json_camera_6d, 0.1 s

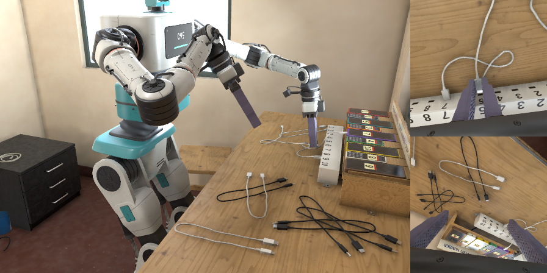R 137 -58 1040, 52 81 26, -2 -29 96, 128. L 405 24 1326, 16 94 31, 37 -34 86, 15. Base. Camera 557, 0 -93 -37
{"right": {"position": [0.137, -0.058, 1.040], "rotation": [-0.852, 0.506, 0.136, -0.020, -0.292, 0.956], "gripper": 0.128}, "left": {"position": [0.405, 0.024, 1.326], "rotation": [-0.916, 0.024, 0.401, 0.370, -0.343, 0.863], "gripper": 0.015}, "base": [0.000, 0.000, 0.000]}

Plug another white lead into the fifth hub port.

{"right": {"position": [0.137, -0.058, 1.040], "rotation": [-0.852, 0.506, 0.136, -0.021, -0.292, 0.956], "gripper": 0.128}, "left": {"position": [0.407, 0.031, 1.329], "rotation": [-0.916, 0.027, 0.401, 0.368, -0.344, 0.864], "gripper": 0.000}, "base": [0.000, 0.000, 0.000]}
